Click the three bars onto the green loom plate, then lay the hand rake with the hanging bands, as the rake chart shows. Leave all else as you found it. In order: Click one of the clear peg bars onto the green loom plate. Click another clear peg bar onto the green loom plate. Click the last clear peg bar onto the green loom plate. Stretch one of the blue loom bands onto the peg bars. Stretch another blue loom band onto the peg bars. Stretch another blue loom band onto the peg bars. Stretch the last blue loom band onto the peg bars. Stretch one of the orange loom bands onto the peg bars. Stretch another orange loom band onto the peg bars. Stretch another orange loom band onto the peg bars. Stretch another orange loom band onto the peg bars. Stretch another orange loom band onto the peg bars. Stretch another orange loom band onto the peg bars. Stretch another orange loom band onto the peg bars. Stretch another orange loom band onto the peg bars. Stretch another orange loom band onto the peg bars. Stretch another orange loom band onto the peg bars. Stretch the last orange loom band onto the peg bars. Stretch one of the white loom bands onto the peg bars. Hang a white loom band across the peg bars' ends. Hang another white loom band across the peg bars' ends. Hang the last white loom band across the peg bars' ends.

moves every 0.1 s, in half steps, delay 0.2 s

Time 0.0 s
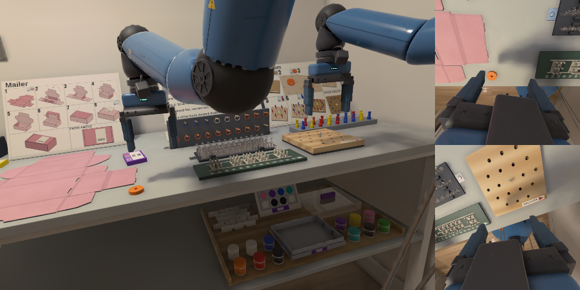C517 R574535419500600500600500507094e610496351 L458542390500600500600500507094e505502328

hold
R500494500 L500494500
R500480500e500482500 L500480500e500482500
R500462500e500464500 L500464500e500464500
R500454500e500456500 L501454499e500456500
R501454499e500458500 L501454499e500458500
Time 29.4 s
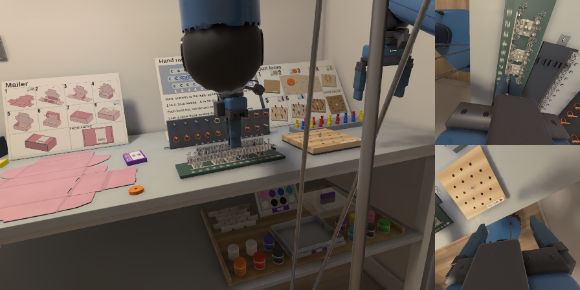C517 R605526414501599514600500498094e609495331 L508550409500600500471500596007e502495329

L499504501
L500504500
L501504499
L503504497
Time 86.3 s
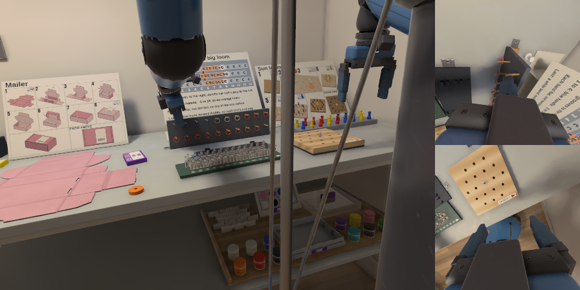C517 R594526413501599514600500498094e598495329 L465542456504589545469458585000e484491352

hold
hold
hold
hold
L500500500
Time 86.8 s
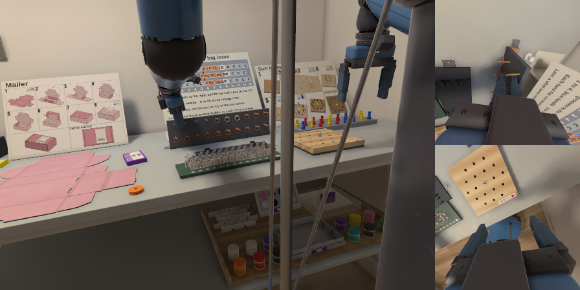C517 R594526413501599514600500498094e598495329 L465542456504589545469458585012e484491352

L499502501
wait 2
L500498500
hold
L500498500500500500497
hold
L500500500
hold
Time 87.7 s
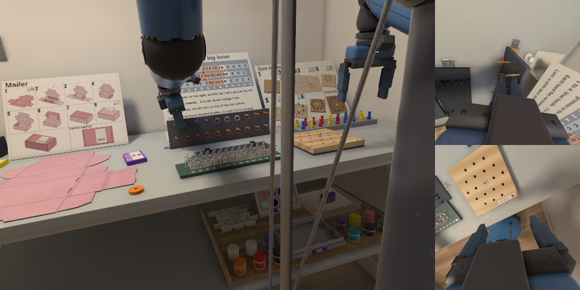C517 R594526413501599514600500498094e598495329 L465542456504589545469458585012e484491353

hold
L501500499500500500497
hold
L500498500
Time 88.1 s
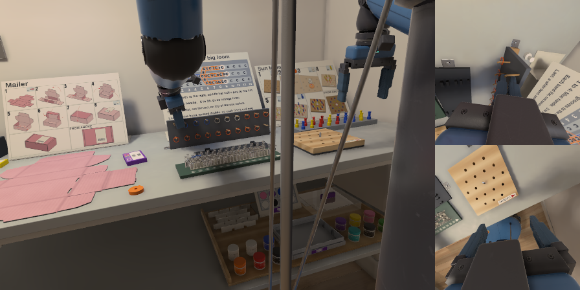C517 R594526413501599514600500498094e598495329 L465542456504589545469458585008e484491353

hold
hold
hold
L500494497
L500490494
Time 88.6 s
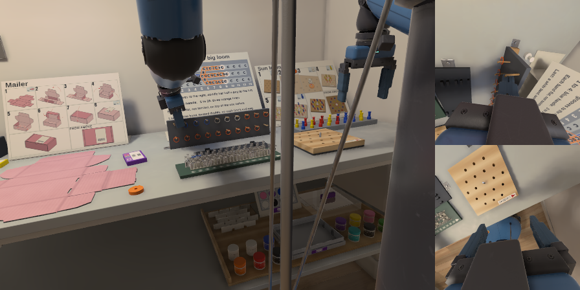C517 R594526413501599514600500498094e598495329 L465542456504589545469458585001e484491353

L503492486
L507496478
L508498473497502500500
L508498473491502502500
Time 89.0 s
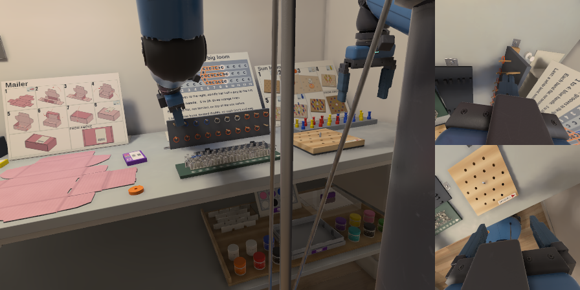C517 R594526413501599514600500498094e598495329 L465541454504589545469458585001e484491351

L508502473479502503500
L508502473466504504500
L507500478457506504500
L508494482453506505500
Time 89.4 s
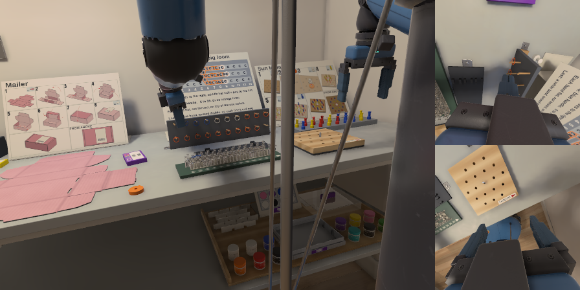C517 R594526413501599514600500498094e598495329 L467541447503594535471468590001e485492349

L508488488460506507500
L506492489476504506500
L508506476483502505500
L508506473491500505500
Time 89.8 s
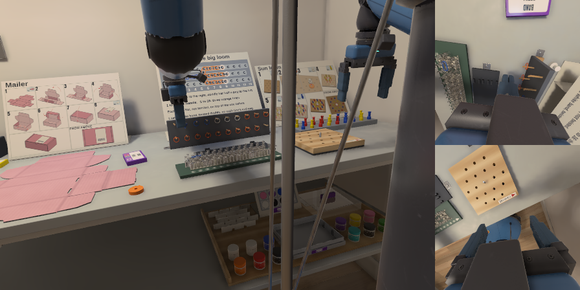C517 R594526412501599514600500498094e598495329 L468541442499600506475494597001e484489360

L508506473495500507500
L508504473497500506500
L507502472498500507500
L505502471498500507500
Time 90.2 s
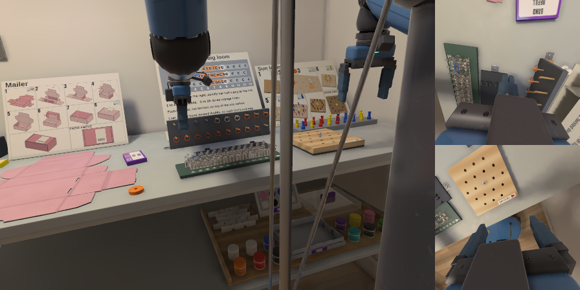C517 R594526413501599514600500498094e598495329 L470542437495600499476499597001e486489359

L505502471497500506500
L508502473497500506500
L508502473498500507500
L507504472498500507500
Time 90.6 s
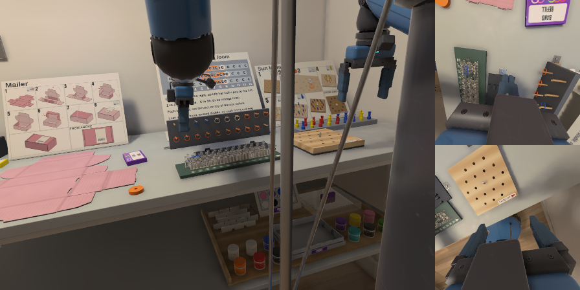C517 R594526413501599514600500498094e598495329 L471542430490599498476500597001e487491353

L508504471497500506500
L508502473498500507500
L508502473498500507500
L507502472498500507500
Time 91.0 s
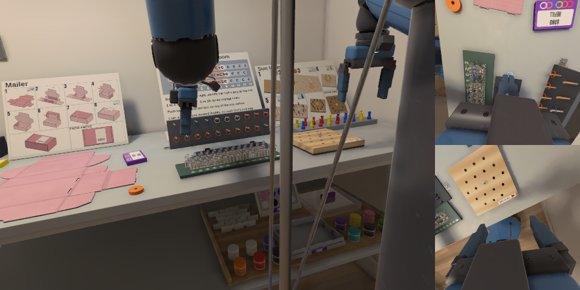C517 R594526413501599514600500498094e598495329 L473543425485599497476500597001e489493348

L508500473500500506500
L507502472497500506500
L505502473497500506500
L508504473500504506500
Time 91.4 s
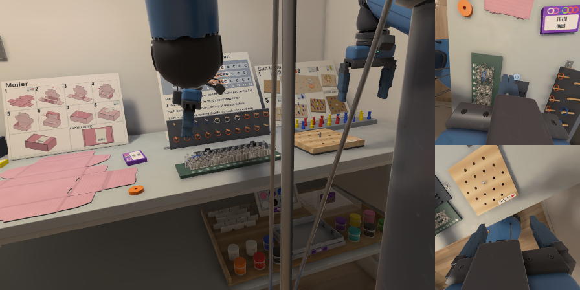C517 R594526413501599514600500498094e598495329 L475543418480598496476499597001e490494342

L508502476501514504500
L506502480503526503500
L505502487507540502500
L502502493511550500500
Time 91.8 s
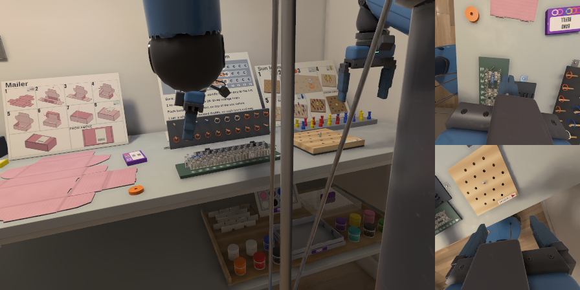C517 R594526413501599514600500498094e598495329 L476544413476597498483498599001e491495335

L502500493513558502500
L505500493514562506500
L506500489514562509500
L506500486514560512500
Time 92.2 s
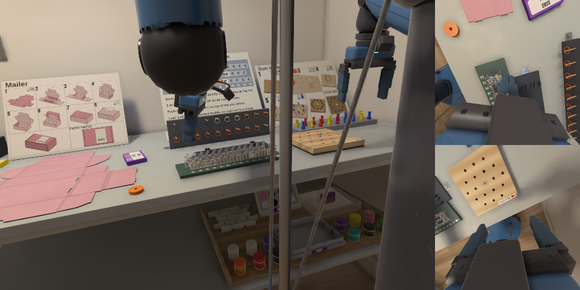C517 R594526413501599514600500498094e598495329 L477544412477596515523490597001e491495324

L506498489515560516500
L508498488515560519500
L509496486515558522500
L509496486515556525500
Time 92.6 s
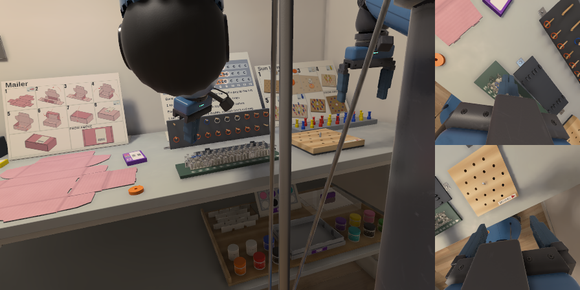C517 R594526413501599514600500498094e598495330 L478544411479591536565486574001e491494311

L509498483515552525500
L509500483513542523500
L506500492511528517500
L503504494507518510500
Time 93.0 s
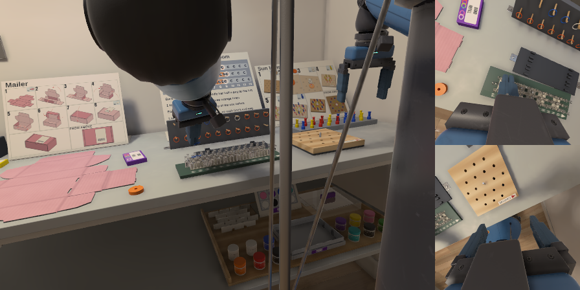C517 R594526413501599514600500498094e598495330 L480544409482582554591494541001e491491298

L501508499503510506500
L501512501
L500510503
hold
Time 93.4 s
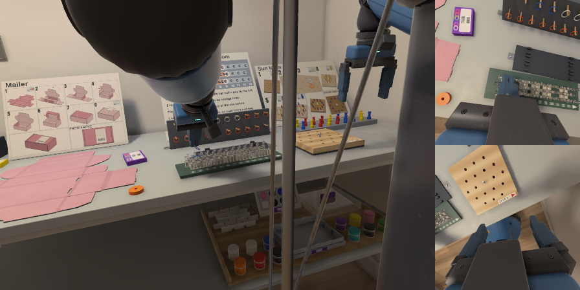C517 R594526412501599514600500498094e598495329 L481545407482579559596500529001e491489293

hold
hold
hold
hold
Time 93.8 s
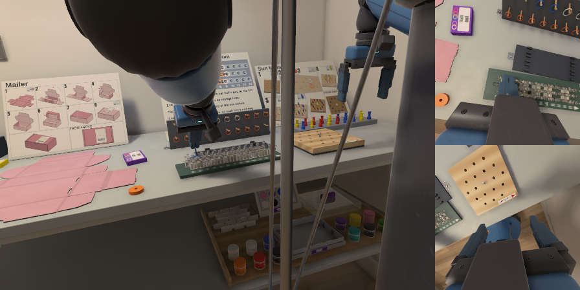C517 R594526413501599514600500498094e598495329 L481546408482579559596500529001e491489294

hold
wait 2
L500506500501500501500
L499510501
L500512503503500500500
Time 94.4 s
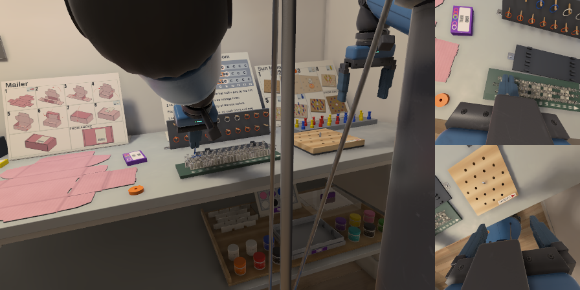C517 R594526413501599514600500498094e598495329 L481546408482579559596500529001e491489294

L503512503
L504510502
L506508503
L508506503497500500500
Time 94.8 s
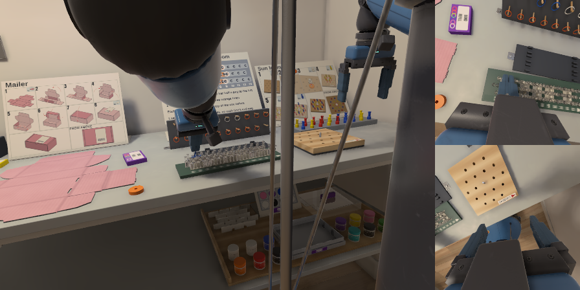C517 R594526413501599514600500498094e598495329 L481549408482578560596500529001e491489294

L511502503
L511500503497500500500
L511500503496500498500
L513500505494500497500
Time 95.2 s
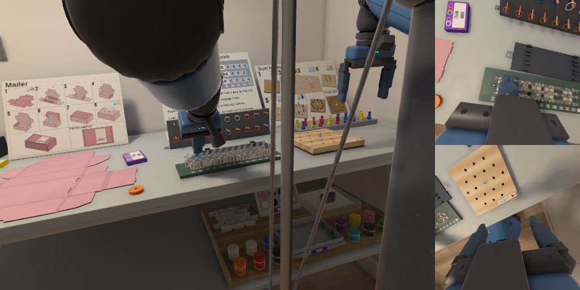C517 R594526413501599514600500498094e598495329 L482550409482578559596500529001e490490295

L510500505493500498500
L507502505490500498500
L506502503487500495500
L504502502485500495500
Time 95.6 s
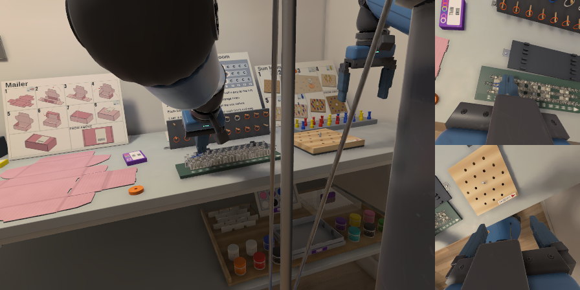C517 R594526413501599514600500498094e598495329 L485550410483581556596500529001e489491298

L503500503483500494500
L503500503483500494500
L504500502485500495500
L504502502485500495500
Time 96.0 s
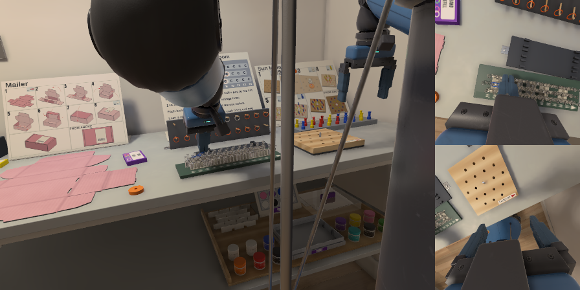C517 R594526413501599514600500498094e598495329 L486551410485586548596500529001e490492303

L503502503485500495500
L503502500485500495500
L503502500483500494500
L503502503482500495500
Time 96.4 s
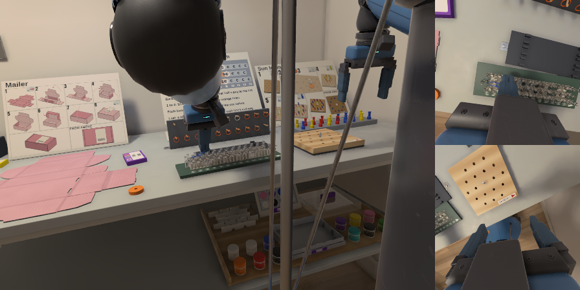C517 R594526413501599514600500498094e598495329 L487551411489593536596500529001e490494310

L504502502483500496500
L504502502485500495500
L504500502485500495500
L503500500485500495500
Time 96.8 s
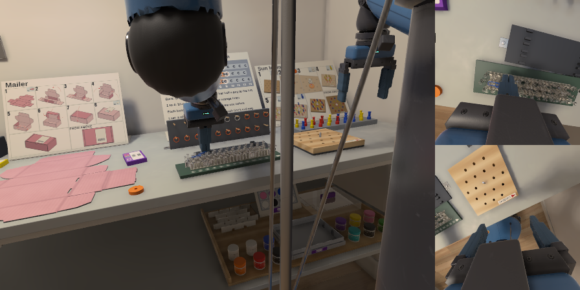C517 R594526413501599514600500498094e598495329 L487552411493597524596500529001e491495317

L504500502483500494500
L504502502483500494500
L504502502485500495500
L503502500487500495500
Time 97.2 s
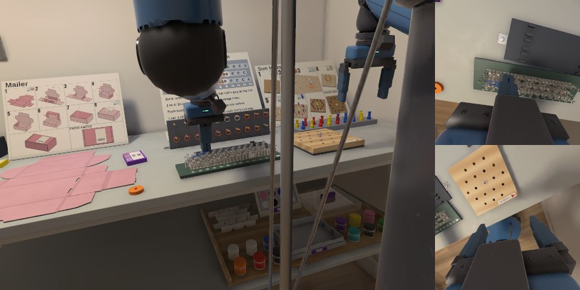C517 R594526413501599514600500498094e598495329 L488552411496599512596500529001e491495324

L503500497489500497500
L503500494493500498500
L505502493
L505502490499506499500
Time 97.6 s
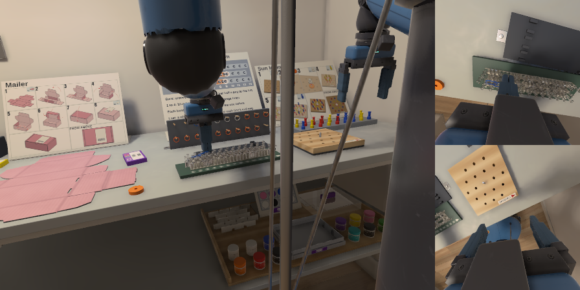C517 R594526413501599514600500498094e598495329 L489553411499600501596500529001e491495330

L505500490499512499500
L505500493500524500500
L507500496500536500500
L509500498500550500500
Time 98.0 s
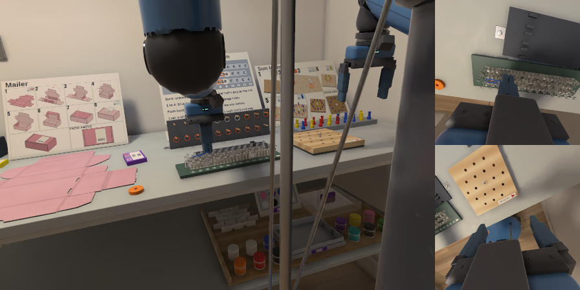C517 R594526413501599514600500498094e598495329 L489553410500600500597500526001e491495330

L509500498500564500500
L510500496500570500500
L509500495499572499500
L507500496499572499500
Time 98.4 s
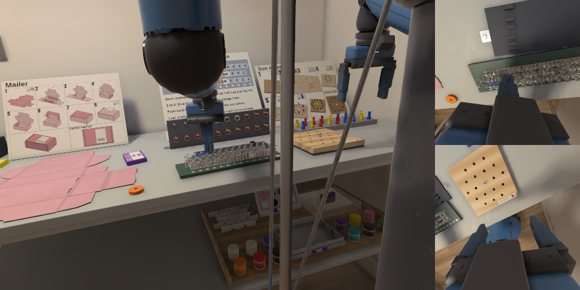C517 R594526413501599514600500498094e598495329 L491553409500600500599500487001e491495329

L507500496500572500500
L507500493500572500500
L507500493500572500500
L506500492500572500500
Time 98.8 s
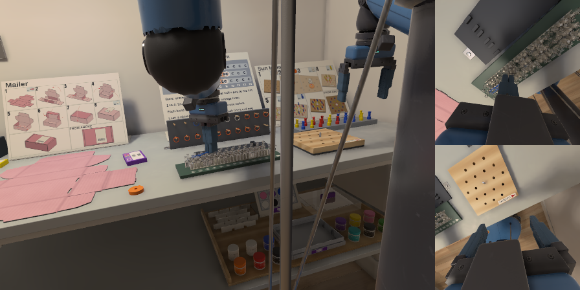C517 R594526413501599514600500498094e598495329 L492553408500600500578500437001e491495329

L505500490499572499500
L502500490499572499500
L500500492500570500500
L500500492500560497500
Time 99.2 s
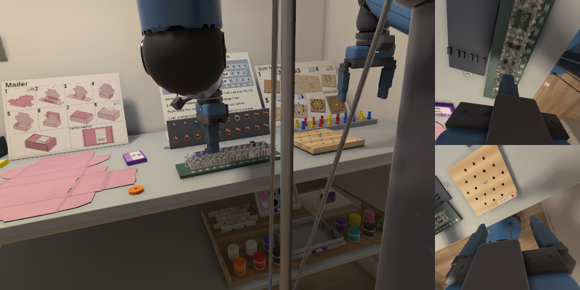C517 R594526413501599514600500498094e598495329 L493553407500600500532500405001e491495327

L500500492500548494500
L500498494498528489500
L501498499496510484500
L500498500497502481500
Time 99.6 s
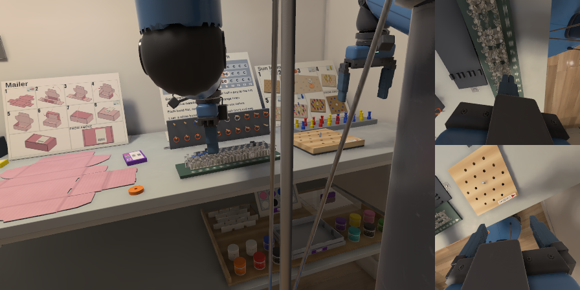C517 R594526413501599514600500498094e598495329 L493553405501600500490500400001e491495325

L500498500497502479500
L499498501495502480500
L497498500495502480500
L499500501495502480500
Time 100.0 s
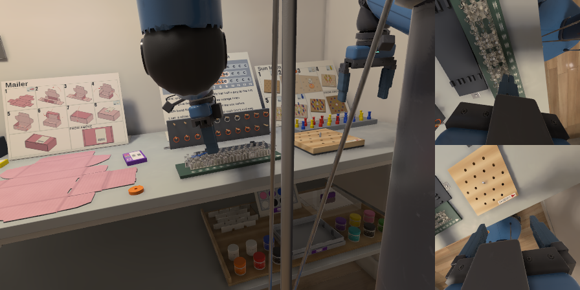C517 R594526413501599514600500498094e598495329 L493552405516599497481500402001e491495327

L499500501497500481500
L499500501498500483500
L497500500497502481500
L497498500497502481500
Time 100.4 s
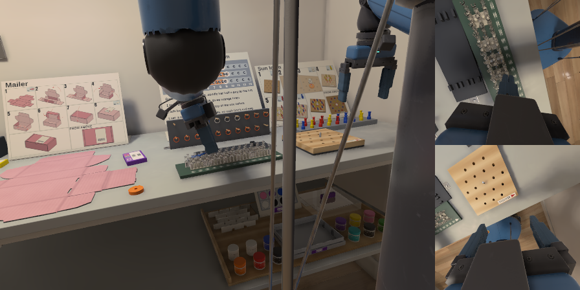C517 R594526413500599514600500498094e598495329 L493552405531595493479499402001e490495331

L499498499497502481500
L499500496496502487500
L499500493
L500500492500500497500
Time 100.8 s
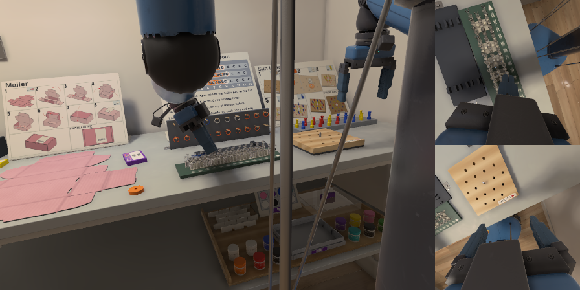C517 R594526413501599514600500498094e598495329 L493552405543590490478500402001e489495334

L499500490
hold
hold
hold
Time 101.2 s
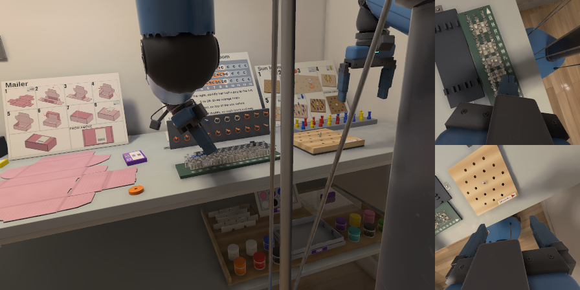C517 R594526413501599514600500498094e598495329 L492552404547587489478500403001e489495334

L501500499499500501507
hold
hold
hold
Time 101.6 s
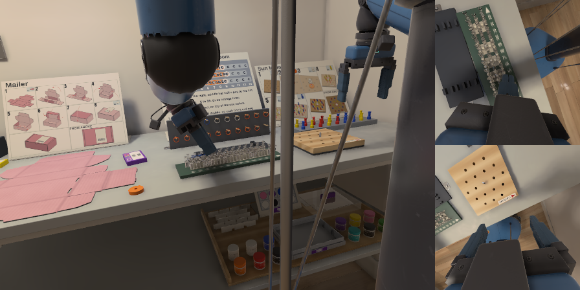C517 R594526413501599514600500498094e598495329 L492552403547588489478500403001e489495334

hold
L500500500
L500498503
L501498507
L502498509
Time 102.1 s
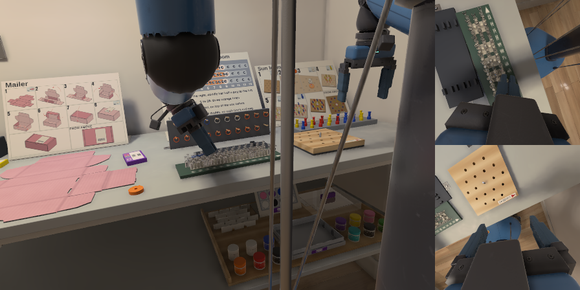C517 R594526413501599514600500498094e598495329 L492552403547588489478500403006e489495334

L502498509
L503498506
L503496503
L503494500503506503500
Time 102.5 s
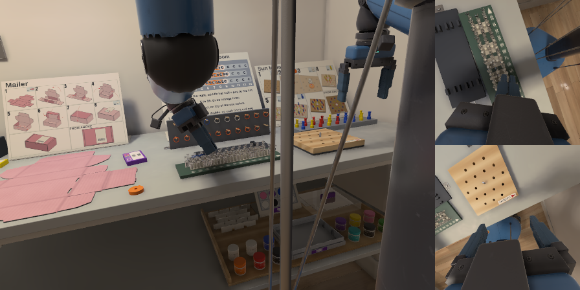C517 R594526413501599514600500498094e598495329 L493552405547588489478500403005e488495335

L501496499507518510500
L502500496508530517500
L503500494509540522500
L502498496508538520500
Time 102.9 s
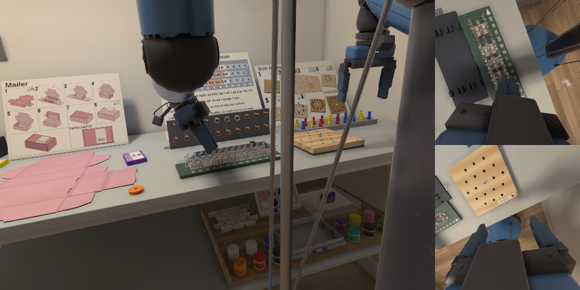C517 R594526413501599514600500498094e598495329 L493551405543589488471501404005e489495335

L500494497504526513500
L497494500503502503500
L494496503505472490500
L493498504505452482500
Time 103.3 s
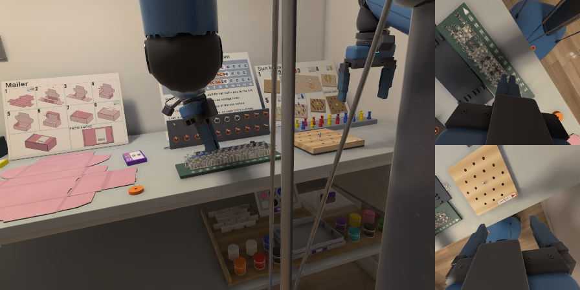C517 R594526413501599514600500498094e598495329 L494550404527595484448500415005e490495335

L491498505504442475500
L488498505501438469500
L487498507496440466500
L487498507493444466500
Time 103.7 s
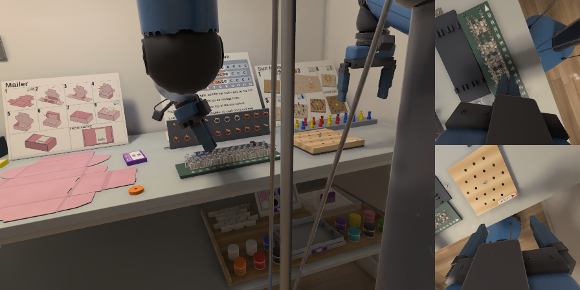C517 R594526413501599514600500498094e598495329 L492550405538592495471506404005e490495330

L487498507494452467500
L491500502495466474500
L496506501496482487500
L500512500
